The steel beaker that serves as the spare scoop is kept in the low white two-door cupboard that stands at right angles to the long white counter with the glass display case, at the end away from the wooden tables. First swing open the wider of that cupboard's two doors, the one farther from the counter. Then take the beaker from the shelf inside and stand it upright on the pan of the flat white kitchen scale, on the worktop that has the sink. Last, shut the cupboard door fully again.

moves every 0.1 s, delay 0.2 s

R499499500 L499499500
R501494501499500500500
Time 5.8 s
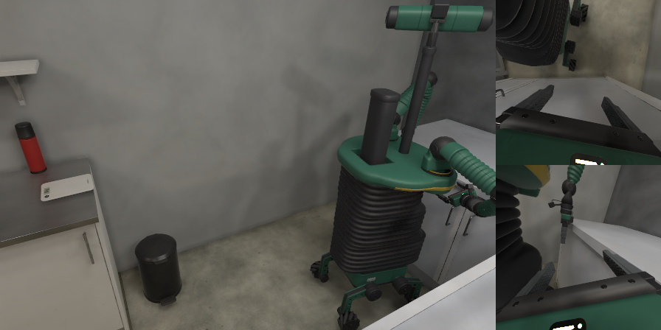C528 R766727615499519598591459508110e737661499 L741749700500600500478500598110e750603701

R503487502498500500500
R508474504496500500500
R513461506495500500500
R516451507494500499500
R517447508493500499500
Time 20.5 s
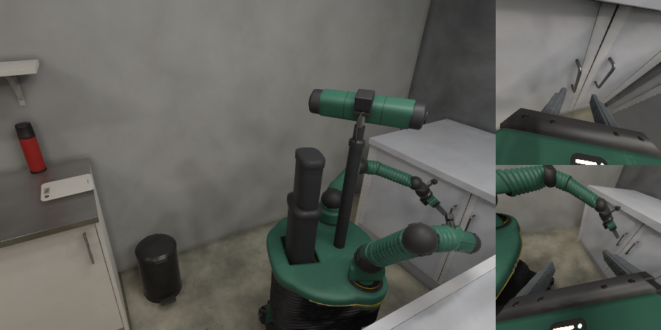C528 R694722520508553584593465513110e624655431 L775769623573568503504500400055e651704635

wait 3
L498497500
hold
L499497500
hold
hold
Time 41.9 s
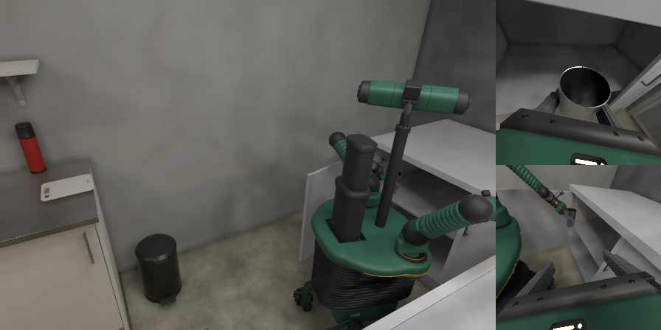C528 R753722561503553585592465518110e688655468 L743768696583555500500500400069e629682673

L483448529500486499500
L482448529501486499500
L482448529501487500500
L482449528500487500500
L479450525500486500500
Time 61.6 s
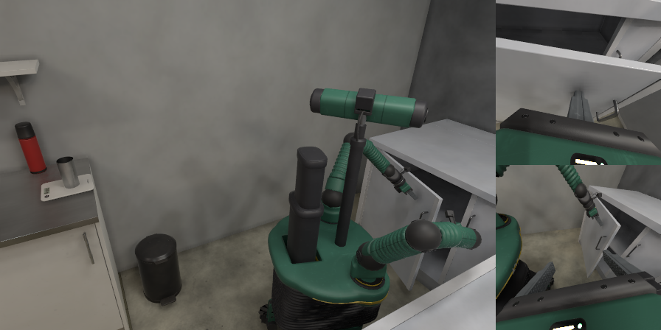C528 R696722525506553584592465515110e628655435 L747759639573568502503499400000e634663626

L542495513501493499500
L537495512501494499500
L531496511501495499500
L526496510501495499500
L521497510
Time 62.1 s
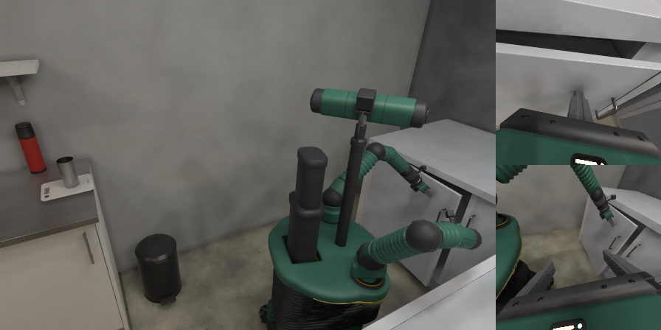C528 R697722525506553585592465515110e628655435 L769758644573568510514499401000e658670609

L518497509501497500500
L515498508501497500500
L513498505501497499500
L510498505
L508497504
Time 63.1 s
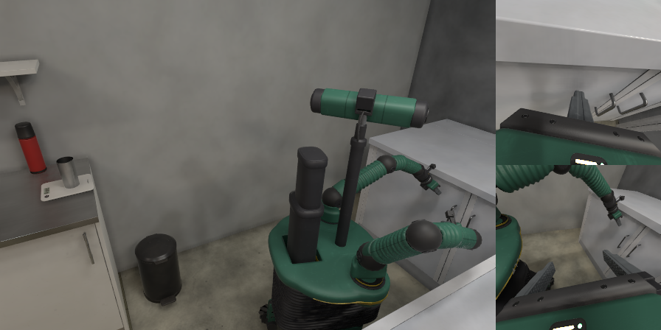C528 R697722525506553585592465515110e628655435 L783758650572567516521500402000e671684602

L492495498
L483492495500500500540
L469487492500500500540
L459483488500500500540
L453481485500500500540
L454482485500500500540
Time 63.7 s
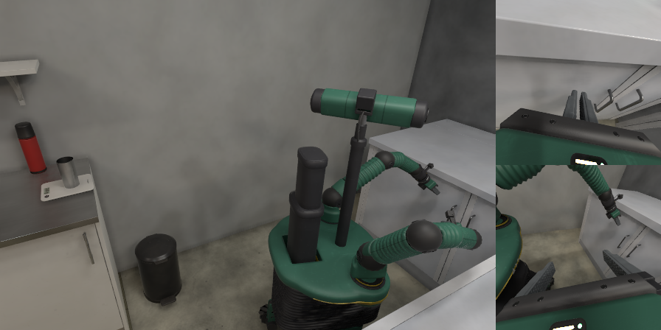C528 R697722525506553585592465515110e628655435 L779756648572567516522500402009e666676602

L463487489500500501540
L475492493499500501540
L487497496499501501537
hold
hold
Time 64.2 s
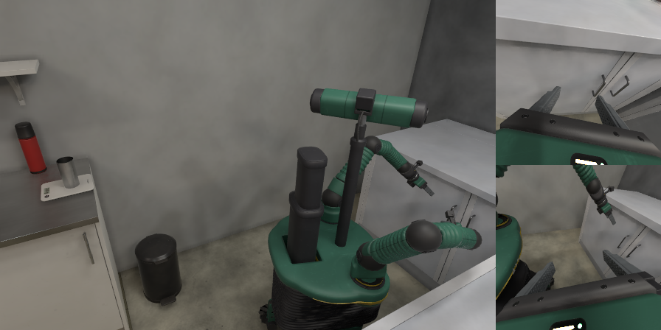C528 R696722525506553585592465515110e628655435 L757748642573567517522500403088e648659604

L499499500500500500500
hold
hold
hold
hold
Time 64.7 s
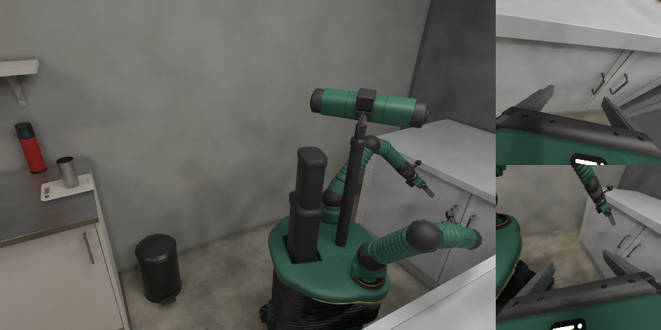C528 R696722525506553585592465515110e628655435 L756748642572567516522500402110e647658605

hold
hold
hold
hold
hold
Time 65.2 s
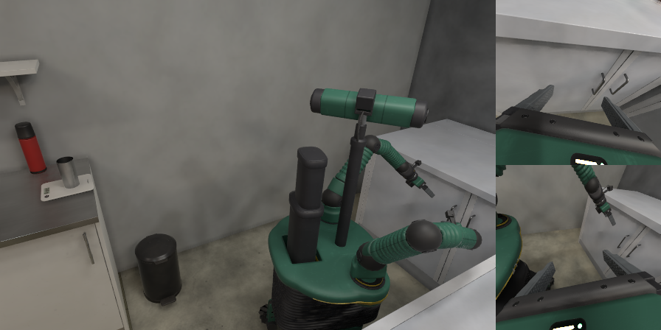C528 R696722525506553585592465515110e628655435 L756748642572567516522500402110e647658605

hold
hold
hold
hold
hold
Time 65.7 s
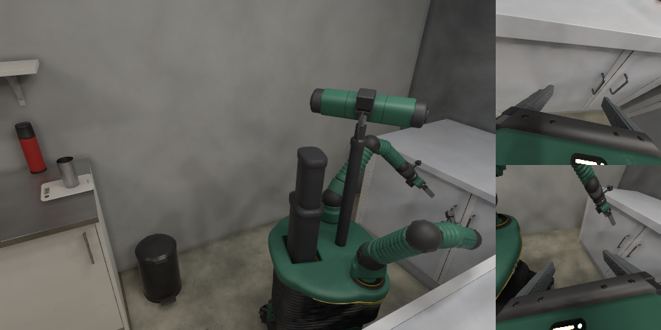C528 R696722525506553585592465515110e628655435 L756748642572567516522500402110e647658605

done
